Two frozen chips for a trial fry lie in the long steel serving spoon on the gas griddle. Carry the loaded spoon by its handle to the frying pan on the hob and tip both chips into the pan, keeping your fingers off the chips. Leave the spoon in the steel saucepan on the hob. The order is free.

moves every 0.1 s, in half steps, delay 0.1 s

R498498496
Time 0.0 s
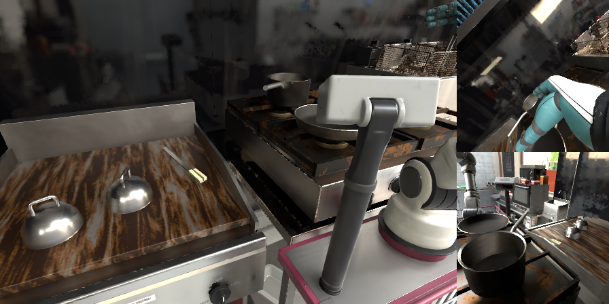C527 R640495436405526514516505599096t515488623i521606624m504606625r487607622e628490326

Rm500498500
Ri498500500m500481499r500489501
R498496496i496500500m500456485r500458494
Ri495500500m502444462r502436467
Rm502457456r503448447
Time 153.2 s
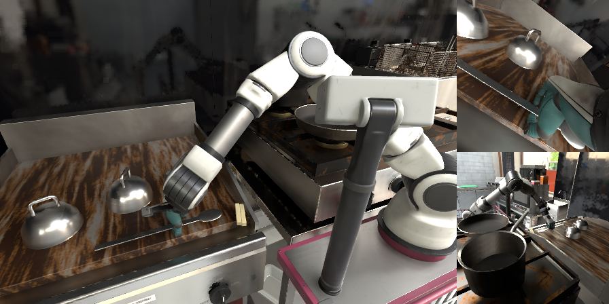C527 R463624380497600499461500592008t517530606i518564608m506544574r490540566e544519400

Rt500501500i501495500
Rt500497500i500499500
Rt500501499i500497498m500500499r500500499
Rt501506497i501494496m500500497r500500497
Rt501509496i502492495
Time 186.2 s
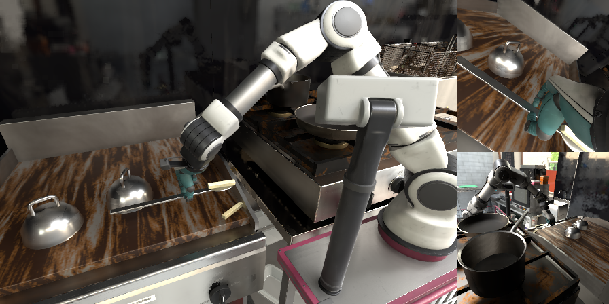C527 R470607392498600492458507590005t518532607i518560608m507544563r490542556e561505406

hold
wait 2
R504492500
R505486502
R508476503e512494508
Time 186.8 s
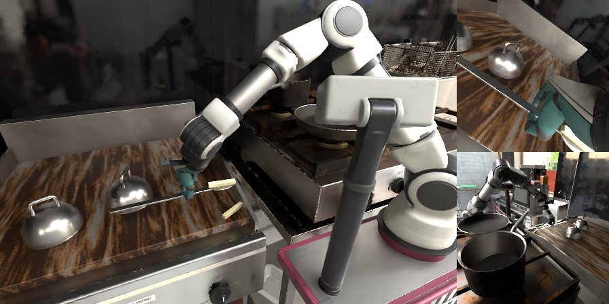C527 R471606393498600492458507590005t518532607i518560608m507544563r490542556e561504406

R512468504
R516458508
R520448511
R522440512499500498500
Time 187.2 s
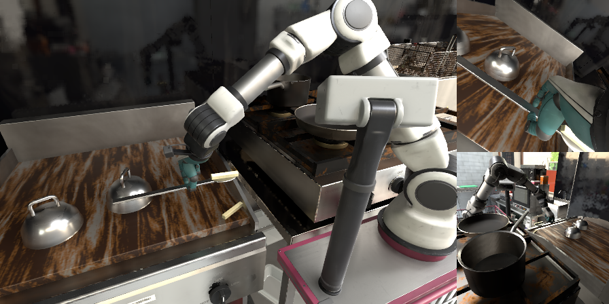C527 R473599394498600492458507590005t518532607i518560608m507544563r490542556e565501407

R526430515
R532426519
R537424521
R540428524t499509495i502489494m500501499r500501499e565466490
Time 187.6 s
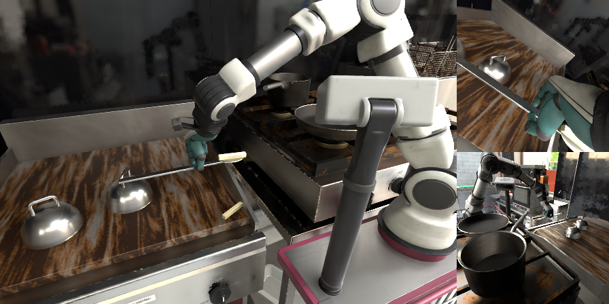C527 R479585398498600491458507590005t518532607i518560608m507544563r490542556e576494405

R546430526e568468487
R549438529500502500500e570468480
R552440532
R557446533
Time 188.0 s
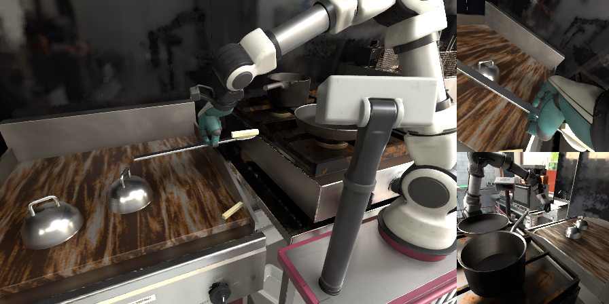C527 R489571404498600491459507591006t517532607i518560608m507545563r490543555e591487401

R562452535
R567458537500502500500
R570466538
R572470537502502499500
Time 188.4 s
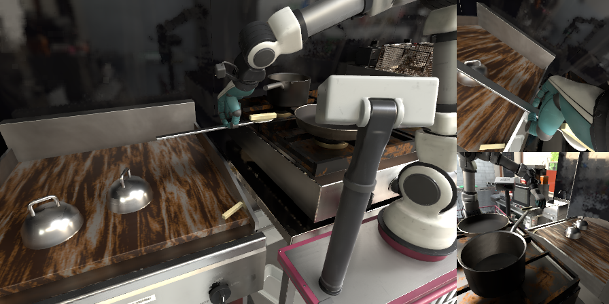C527 R505562413498600491459507591006t517532607i518560608m507545563r490543555e611479384

R570474538
R574478538500502500500
R576484538
R576488538
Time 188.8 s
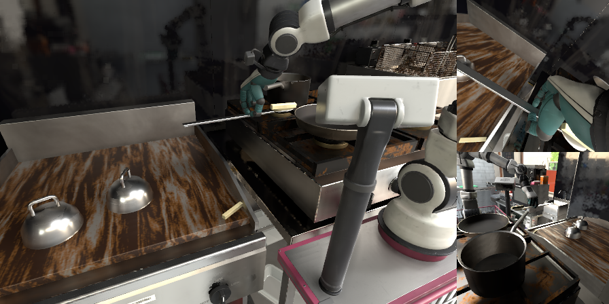C527 R520558421497600491460507591006t517532607i518560608m507545563r490543555e619479364

R579490539501502497500
R579490539
R578492537
R574492536500502500500
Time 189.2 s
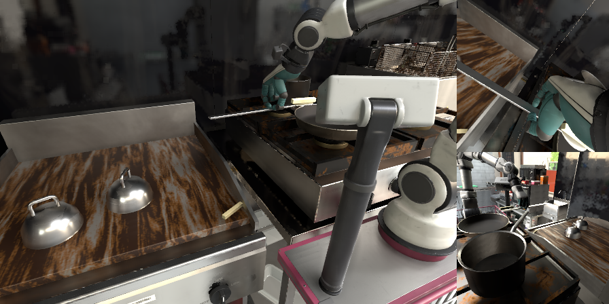C527 R535557429498600491461507592006t517532607i518560608m507545563r490543555e624480355

R568492532
R562492528
R553494523
R540494518
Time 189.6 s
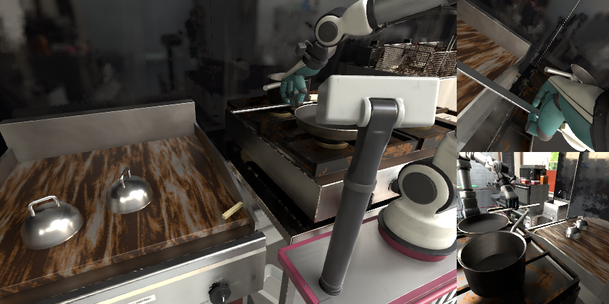C527 R550555436498600491462507592006t517532607i518560608m507545563r490543555e630481349

R532496515
R522496510
R513496505
hold
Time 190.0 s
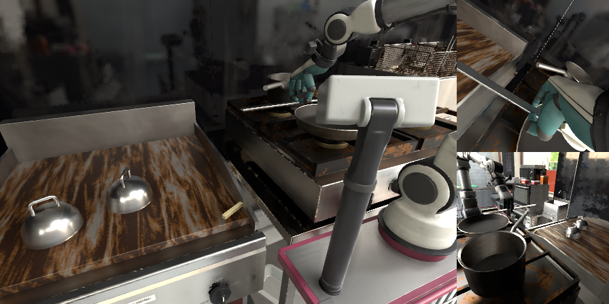C527 R555555439498600491462507592006t517532607i518560608m507545563r490543555e631482349

hold
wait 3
R498498496
hold
hold
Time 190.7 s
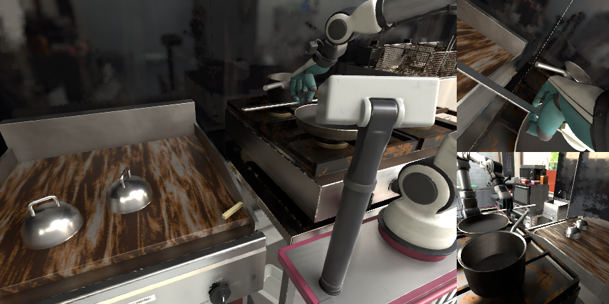C527 R555555439498600491462507592006t517532607i518560608m507545563r490543555e631482349

hold
R501498497499502503500
R504502498498502505500
R506508500495502509500
R511514500493504514500
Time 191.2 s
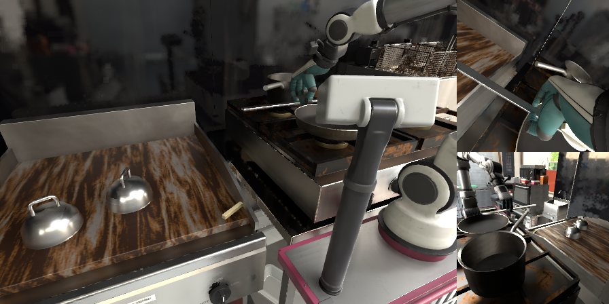C527 R556556439496599490462507592006t517532607i518560608m507545563r490543555e631482349

R513518501488504518500
R516518502487504521500
R514514503488504522500
R514508503488502522500
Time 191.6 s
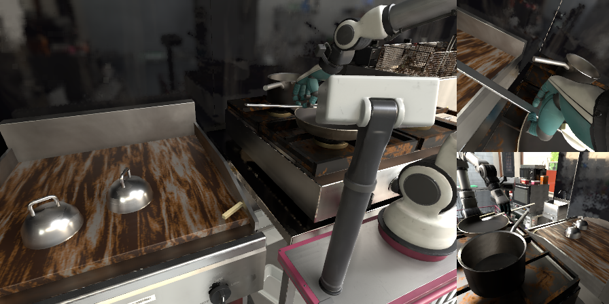C527 R558560440484597483464510593006t517532607i518560608m507545563r490543555e635482350

R512502502488500522500
R509498501490500524500
R506494500491500521500
R504492498491500519500
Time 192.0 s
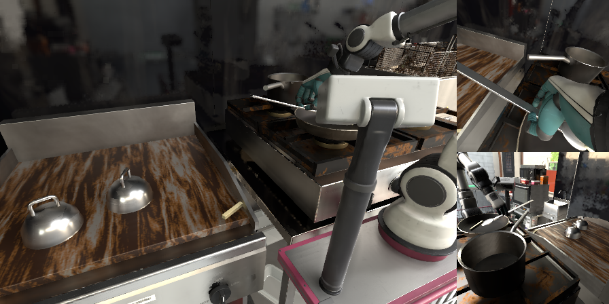C527 R560561440467591475463511592006t517532607i518560608m507545563r490543555e640482353

R499490498492500516500
R498488496491498515500
R497486497493498514500
R495484498494498511500
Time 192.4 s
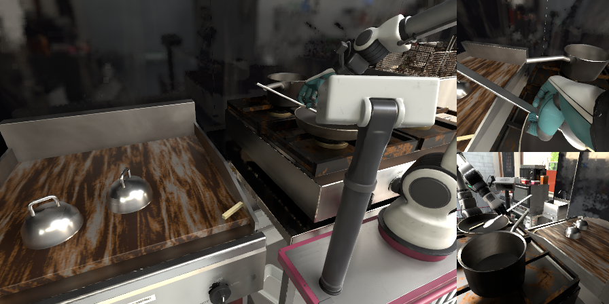C527 R560559440456585469461513591006t517532607i518560608m507545563r490543555e644482356

R493478494495500509500
R491472493496500506500
R488466492
R484460494499500503500
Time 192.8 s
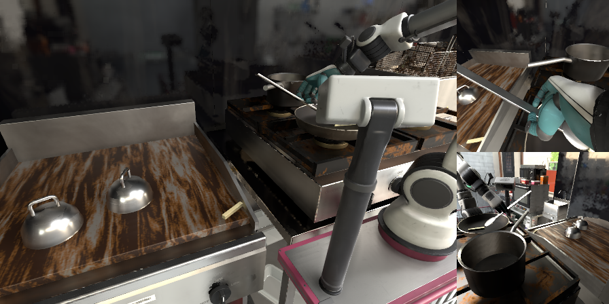C527 R558554439451580466459513590006t517532607i518560608m507545563r490543555e646482356

R486460493
R488464492
R491472493
R493480494
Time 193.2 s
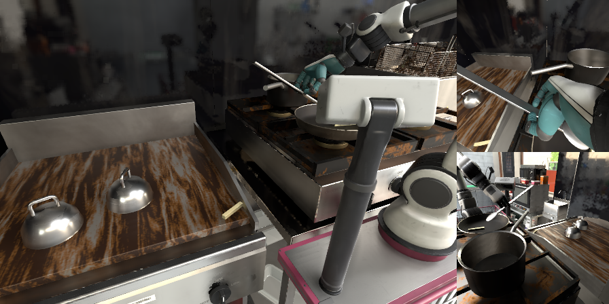C527 R555548439450579466459513590006t517532607i518560608m507545563r490543555e646482354

hold
hold
hold
R491496495
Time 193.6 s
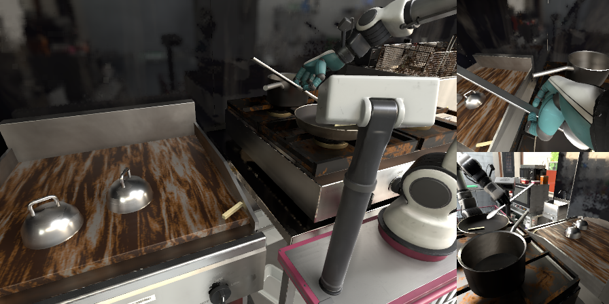C527 R555545438450579465459513590006t517532607i518560608m507545563r490543555e646483354

R485496489501500497500
R473494483505500496500
R463492479506500493500
R447492472508502492500
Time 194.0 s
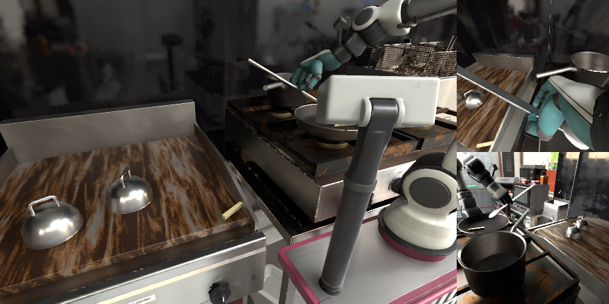C527 R551545436451581467459513590006t517532607i518560608m507545563r490543555e645482354

R433494465510502492500
R422498459510502492500
R419502456510502492500
R415506453508502492500
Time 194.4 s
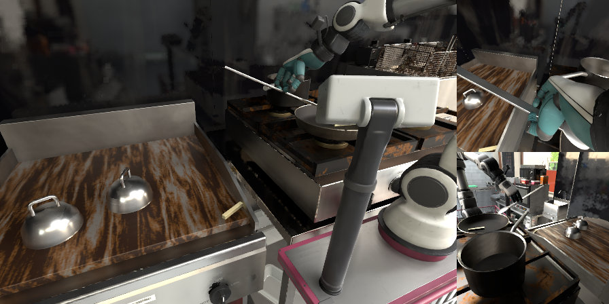C527 R536545430457586473461510592006t517532607i518560608m507545563r490543555e639482353

R413512452508502492500
R411518453507502495500
R410522451507500497500
R412526450506500498500
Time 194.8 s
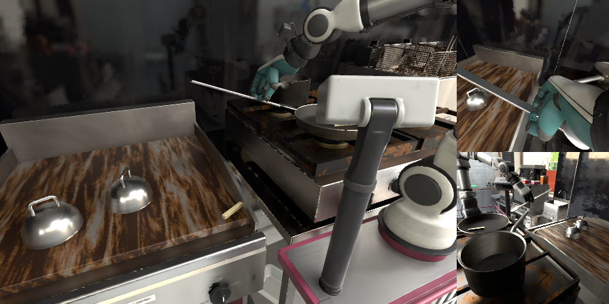C527 R518549421461589478463507593006t517532607i518560608m507545563r490543555e629480355

R415532453505502496500
R425536455
R431538459502500499500e457494574
R440536460502498499500t501509496
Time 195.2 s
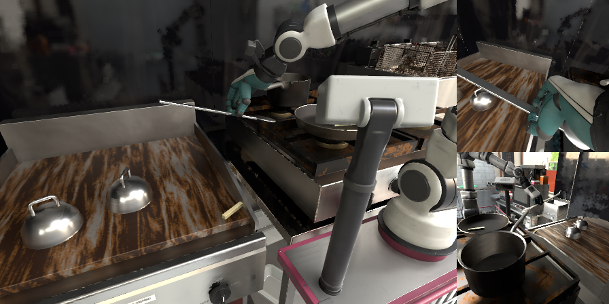C527 R499558411463591481464505593006t517532607i518560608m507545563r490543555e616479367

R446534464e465504645
R445536467e453514641
R440546460e430526612
R433552459
